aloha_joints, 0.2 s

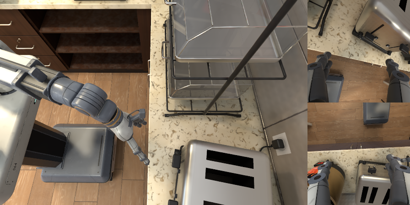R joints 20 116 189 0 -115 -110, 570 -355 328, 0 0 -100, 0 100 0, 126, tips 0 -75 146, 12 74 147, -12 74 147. L joints -23 100 68 1 -68 128, 610 -79 192, 49 -24 -84, 16 -92 35, 126, tips 0 75 146, 12 -73 147, -12 -73 147. Torso joints 715. Camera 654 -192 782, -1 40 -92, 100 1 -1
[-0.408, 1.751, 0.068, 0.026, -1.180, 2.233, 1.00, 0.000, 0.075, 0.146, 0.012, -0.073, 0.147, -0.012, -0.073, 0.147, 0.341, 2.017, 0.189, -0.001, -2.011, -1.912, 1.00, 0.000, -0.075, 0.146, 0.012, 0.074, 0.147, -0.012, 0.074, 0.147, 0.715]

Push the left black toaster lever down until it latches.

[-0.412, 1.758, 0.062, 0.025, -1.191, 2.237, 1.00, 0.000, 0.076, 0.146, 0.012, -0.073, 0.147, -0.012, -0.073, 0.147, 0.341, 2.016, 0.189, -0.001, -2.010, -1.912, 1.00, 0.000, -0.075, 0.146, 0.012, 0.074, 0.147, -0.012, 0.074, 0.147, 0.715]
